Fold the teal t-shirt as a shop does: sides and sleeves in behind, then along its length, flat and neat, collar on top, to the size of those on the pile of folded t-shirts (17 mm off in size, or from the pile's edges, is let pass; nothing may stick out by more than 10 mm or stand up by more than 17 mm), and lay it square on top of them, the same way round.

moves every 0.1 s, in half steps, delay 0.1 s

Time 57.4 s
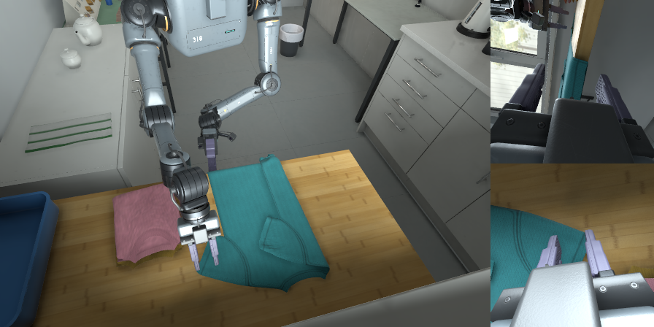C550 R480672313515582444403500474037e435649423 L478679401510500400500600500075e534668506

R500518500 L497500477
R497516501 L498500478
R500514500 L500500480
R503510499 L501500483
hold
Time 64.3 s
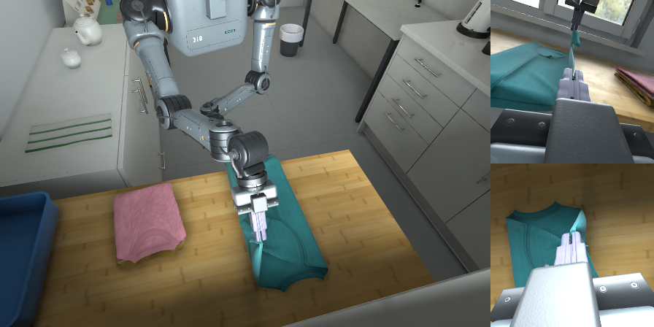C550 R514651322515582445403500474003e452636419 L492666398527483405404488474003e523673518

R521516507 L514506504491500537500
R524516506 L514506504492500536500
R524516506 L514506504490500535500
R523516507 L514506504491500533500
R521518507 L511508505491500533500e493500506
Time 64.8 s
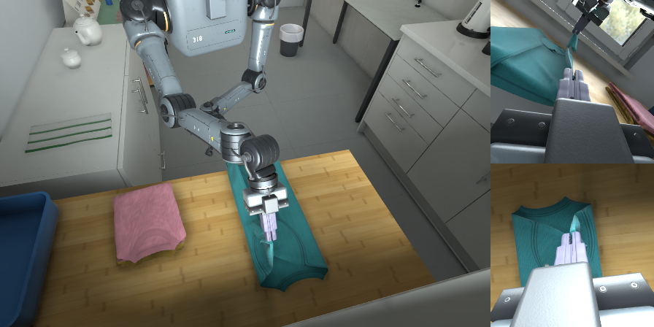C550 R520655324515582445403500474003e455635420 L496668399533484407414454477003e519674522

R519520506 L511508505491500533500e498500499
R520518504 L512508503491500531500e497500501
R520518504 L512508503493500532500e498500499
R519516506 L510508502493500532500e498500499
R517516505 L510508502492500529500e502500496
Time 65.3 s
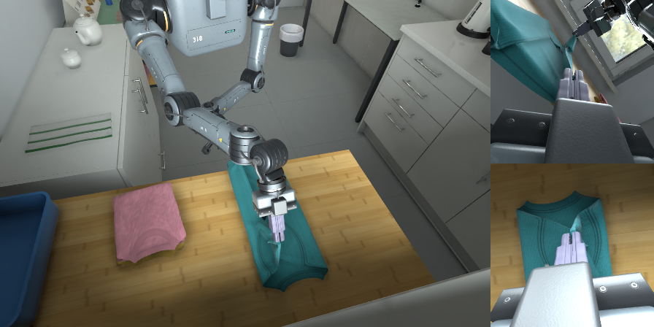C550 R526660325515582445403500474003e457634420 L500670400537488408433428482003e518674523

R516516504 L507508503492500529500e507500494
R516514504 L507508503492500529500e503500499
R517514505 L508508501493500527500
R517514505 L506508500494500526500
R516514504 L506508502494500526500
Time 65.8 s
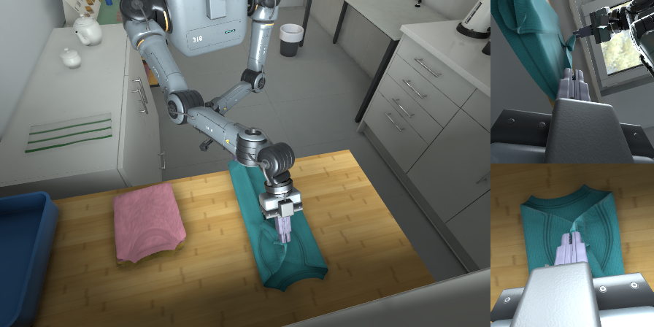C550 R531664327515582445403500474003e460632421 L502672401540492409455411488003e518674523

R514512504 L506506502494500526500e502500501
R513512505 L506506502493500523500e512498492
R510506502 L504504500496500514500
hold
hold
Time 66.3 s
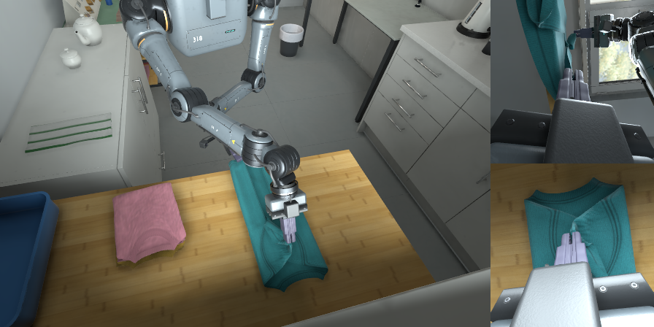C550 R534667328515582445403500474003e463631422 L503674401542495409474404493003e519674523

hold
hold
hold
R504504502 L502502501498500506500
R507508503 L502504501496500514500
R512508503 L504504502495500517500
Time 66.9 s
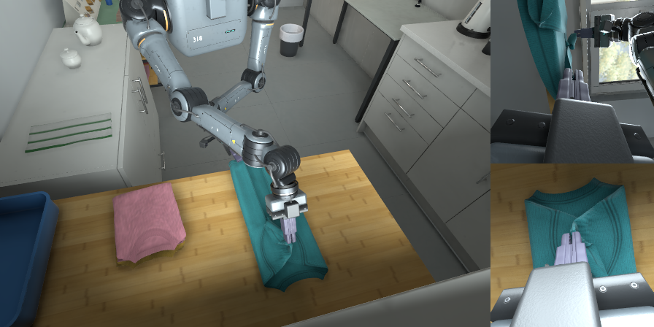C550 R535668328515582445403500474003e463631422 L503674401542496409476403494003e518674523

R514508504 L504504502494500519500
R514508504 L504506502494500519500
R514510504 L504506502494500519500
R512510503 L502504501495500517500
R510508502 L502504501496500516500e500502500
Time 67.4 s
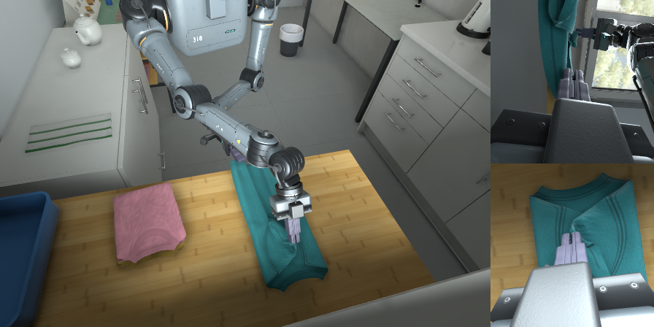C550 R538670329515582445403500474003e466628423 L504676402542498409493400498003e517675525

R506504502 L502502501
R502500501
hold
hold
hold
R500500500500500500529 L500500500500500500521
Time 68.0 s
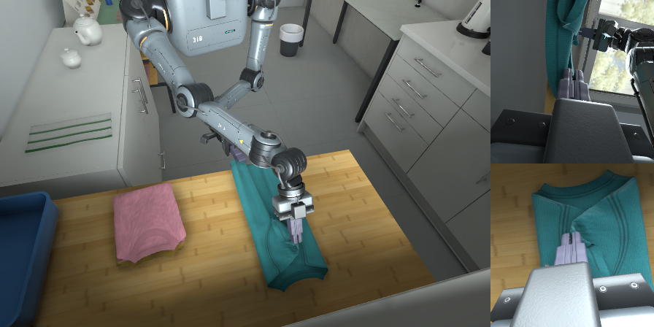C550 R540671329515582445403500474003e467627423 L505676402542500409500400500003e517675525

hold
hold
hold
hold
hold
hold
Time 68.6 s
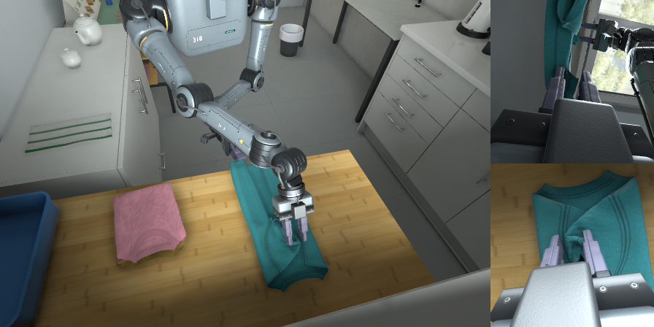C550 R540671329515582445403500474032e467627423 L505676402542500409500400500024e517675525

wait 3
L500498500
L500496500
L500494500
R502496501
R502494501 L500496500
R504490502 L499498502
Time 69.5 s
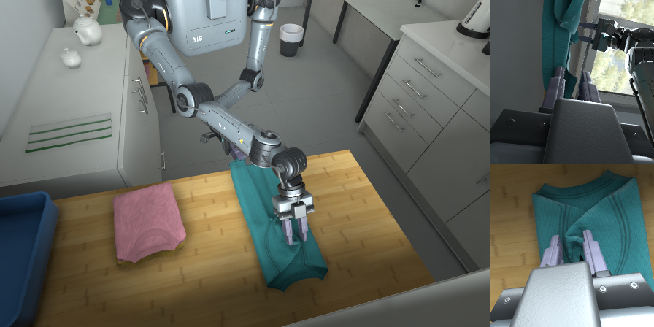C550 R540671329515582445403500474032e467627423 L505675402542500409500400500024e517675525

R502488501 L498500506
R502486501 L496500509
R501486503 L495500513
R500482504 L494500515
R497482503 L491500516
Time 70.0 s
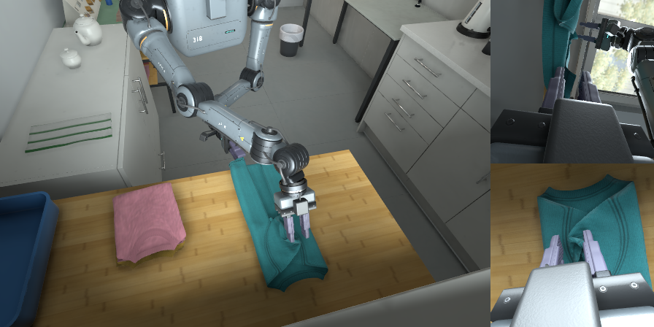C550 R540667329515582445403500474032e467627423 L504675404542500409500400500024e517675527

R488482504 L490500518
R476482505 L490500518
R466482508 L490500518
R462484508 L492500518
R463488506 L493500517
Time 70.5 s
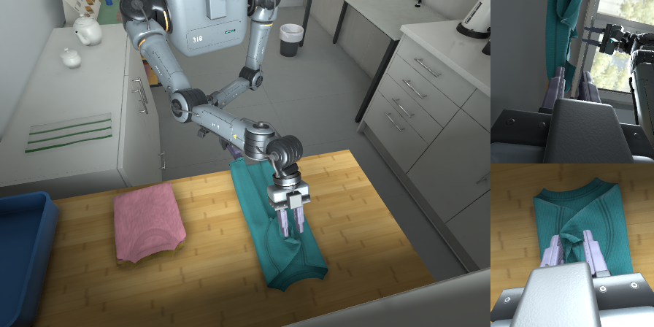C550 R534662331515582445403500474032e462632423 L501675409542500409500400500024e516676530

R467490506 L495500513
R470492505 L496500509
R474494504 L497500507
R486496503
hold
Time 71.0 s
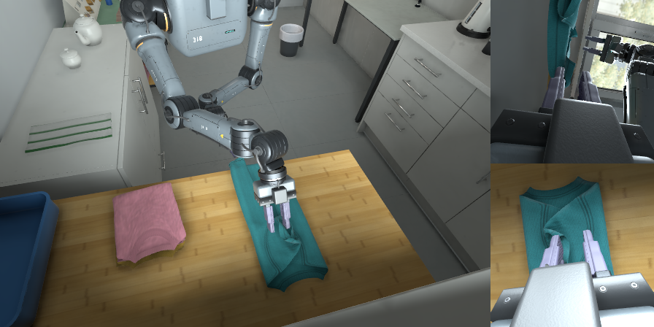C550 R526660333515582445403500474032e455639423 L500675412542500409500400500024e516676533

hold
hold
hold
L498500499
hold
hold
